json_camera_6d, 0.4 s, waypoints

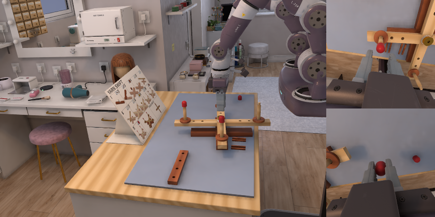R 333 -132 1627, 9 91 41, 26 -42 87, 22. L 227 -10 1181, 9 92 39, 28 -40 87, 34. Base. Camera 703, -8 -91 -40
{"right": {"position": [0.333, -0.132, 1.627], "rotation": [-0.960, -0.028, 0.278, 0.263, -0.422, 0.868], "gripper": 0.022}, "left": {"position": [0.227, -0.010, 1.181], "rotation": [-0.955, -0.034, 0.295, 0.284, -0.399, 0.872], "gripper": 0.034}, "base": [0.000, 0.000, 0.000]}

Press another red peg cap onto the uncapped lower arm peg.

{"right": {"position": [0.296, -0.134, 1.533], "rotation": [-0.961, -0.030, 0.276, 0.264, -0.413, 0.872], "gripper": 0.000}, "left": {"position": [0.227, -0.010, 1.181], "rotation": [-0.954, -0.027, 0.299, 0.284, -0.398, 0.872], "gripper": 0.034}, "base": [0.000, 0.000, 0.001]}
